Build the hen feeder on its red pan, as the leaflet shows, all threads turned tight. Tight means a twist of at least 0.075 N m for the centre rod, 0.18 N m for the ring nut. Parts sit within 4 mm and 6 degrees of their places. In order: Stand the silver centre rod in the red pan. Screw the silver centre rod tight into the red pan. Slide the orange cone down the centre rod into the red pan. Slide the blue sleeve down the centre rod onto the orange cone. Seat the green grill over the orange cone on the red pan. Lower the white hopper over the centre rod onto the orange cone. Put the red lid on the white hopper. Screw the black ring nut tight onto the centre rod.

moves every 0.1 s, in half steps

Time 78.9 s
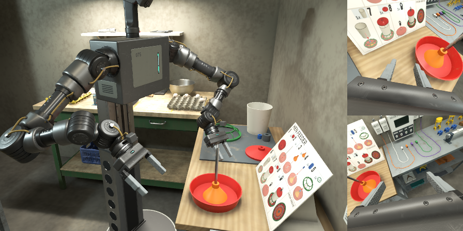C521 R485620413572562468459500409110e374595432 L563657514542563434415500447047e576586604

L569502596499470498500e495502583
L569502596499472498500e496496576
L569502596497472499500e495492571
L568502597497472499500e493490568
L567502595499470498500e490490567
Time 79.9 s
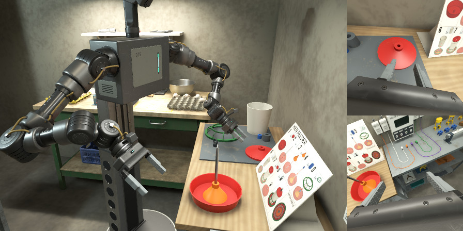C521 R485620413572562468459500409110e374595432 L595658561569560460450500414047e570581641

L566502598501472497500
L566500598501472497500e491470543
L564500599499472498497e493468538
L566500598499470498497
L563502597500470500500
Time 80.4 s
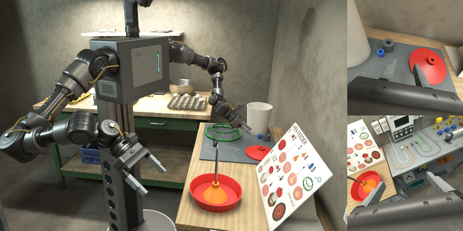C521 R485620413572562468459500409110e374595432 L613658589578559480475500403044e567574653

L564502599500470500500
L563506593500474500500
L554524563502482499500
L544538529
L524528504500498500500
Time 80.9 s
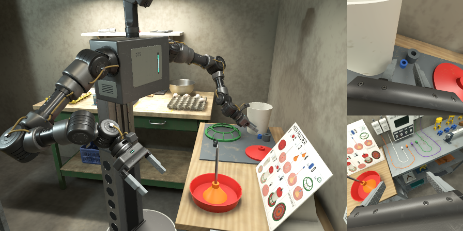C521 R485620413572562468459500409110e374595432 L627663606581559493491500400044e566572656

L509512499
hold
hold
hold
hold
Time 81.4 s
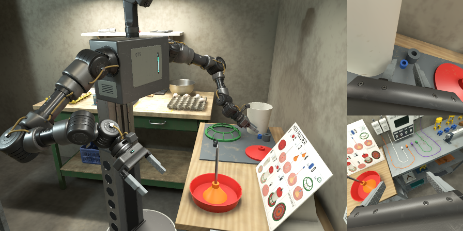C521 R485620413572562468459500409110e374595432 L627664606581559493491500400044e566573655

L511522498500498500497
L520544497
L523552495500500500492
L524544497500500500491
L516530499
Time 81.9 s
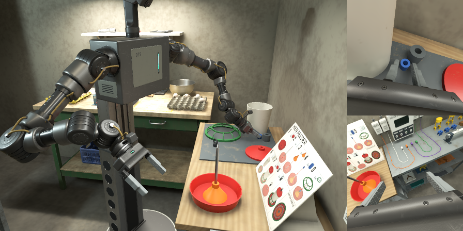C521 R485620413572562468459500409110e374595432 L632674605581559493492500400032e567579649

L507514500
Le505500492
hold
hold
L500500500500500500484
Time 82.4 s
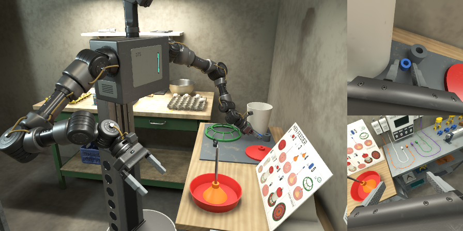C521 R485620413572562468459500409110e374595432 L632675605581559493492500400032e567580648

hold
L500500500
hold
L499496498
L488472496
L479446492500500500490
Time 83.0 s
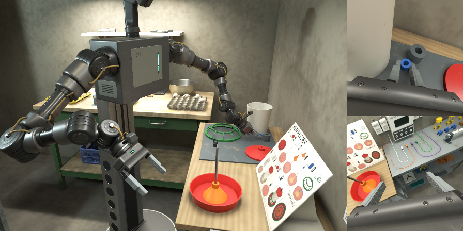C521 R485620413572562468459500409110e374595432 L632673605581559493492500400024e567579649

L466432479500504500500
L458432463500510500500
L449442437500516500500
L446452418500522500500
L443460406500526500500
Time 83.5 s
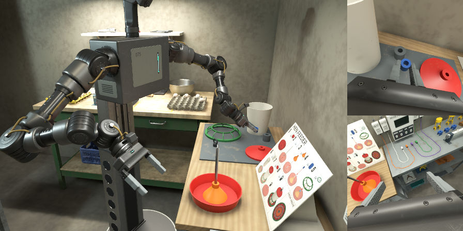C521 R485620413572562468459500409110e374595432 L620658593579559485482500402024e567572654

L444460403499526498500e514500477
L442460404499526498500e517502471
L443462408500526500500
L441462405500526500500
L442460407500526500500
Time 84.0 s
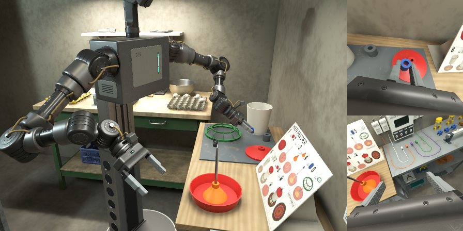C521 R485620413572562468459500409110e374595432 L606648568574559468460500408024e571572648

L442462407500526500500
L442460407498524501500e519504455
L441460405498526501500e522500448
L442460407500526500500e522496448
L440462408500526500500e522496444
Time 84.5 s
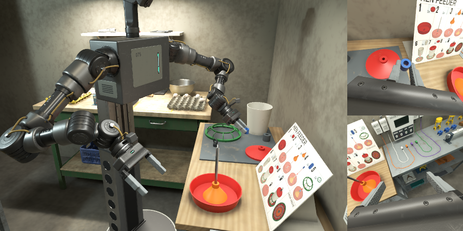C521 R485620413572562468459500409110e374595432 L591638544565559452440500420024e576573636

L438462409500524500500
L440460408500526500500
L440460408500526500500
L438462409501526502500e527460415
L438460409501526502500e526450399
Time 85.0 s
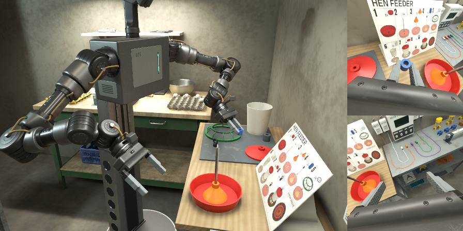C521 R485620413572562468459500409110e374595432 L576627520553558438424500435024e582569618

L439462411501524502500e523448389
L439464413500524500500e511452389
L440464412500526500500
L439462411501526502500
L437460410501526502500
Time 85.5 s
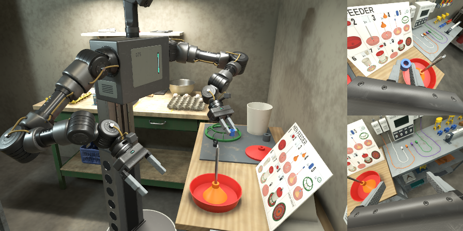C521 R485620413572562468459500409110e374595432 L561617497538558428411500454024e585557591

L438462412500524500500
L438470409500526500500e479472417
L438480409500526500500
L446494421500522500500
L456504440500518500500
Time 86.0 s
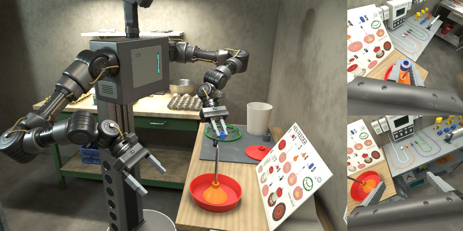C521 R485620413572562468459500409110e374595432 L547611476523559422404500472024e580552570

L475506468
L491502489
hold
hold
hold
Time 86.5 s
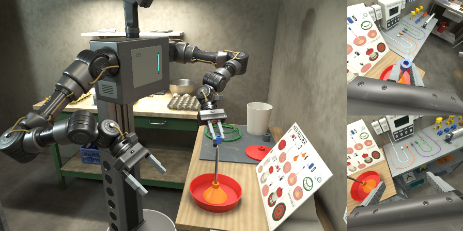C521 R485620413572562468459500409110e374595432 L543612469518559421403500478024e578553567

L499508503
L498516504
L498524504
L499530503
L501532502
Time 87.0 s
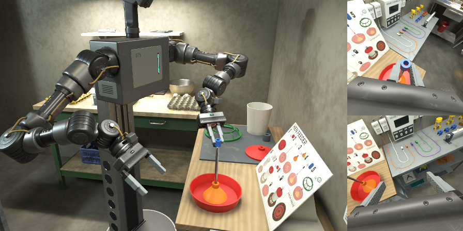C521 R485620413572562468459500409110e374595432 L542617470518559421403500478024e578557568

L503534501497500499500
L500544500
L500558500e492538505
L501572502500500500500e488544503
L501580502
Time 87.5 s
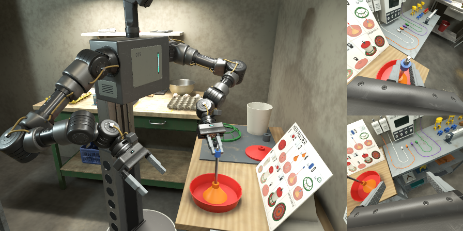C521 R485620413572562468459500409110e374595432 L543630470518558421403500478024e576567569

L498584501
L498584501
L498582501
L500580500
L501568502
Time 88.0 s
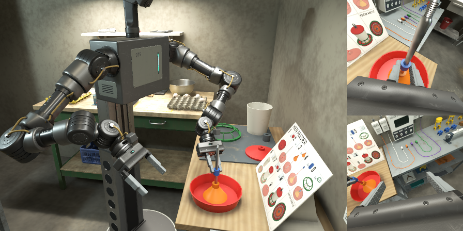C521 R485620413572562468459500409110e374595432 L542651470518558421403500478024e571581569

L500550500
L498536501
L500524500
L501514502
hold
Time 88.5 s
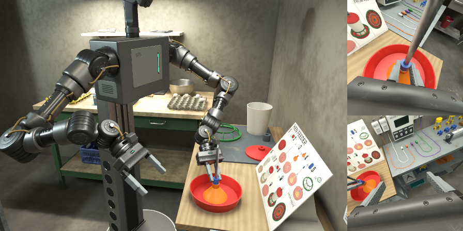C521 R485620413572562468459500409110e374595432 L542660470518558421402500478024e568587569

hold
L500500500500500500521
L500500500
hold
hold
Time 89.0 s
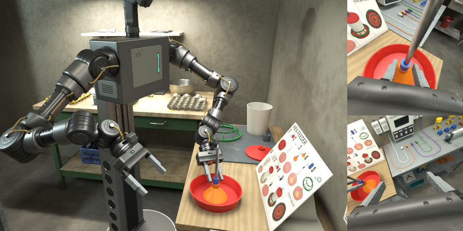C521 R485620413572562468459500409110e374595432 L542660470518558421402500478045e568587569

hold
hold
L496490517
L491472543e522480524
L494460570500498500500
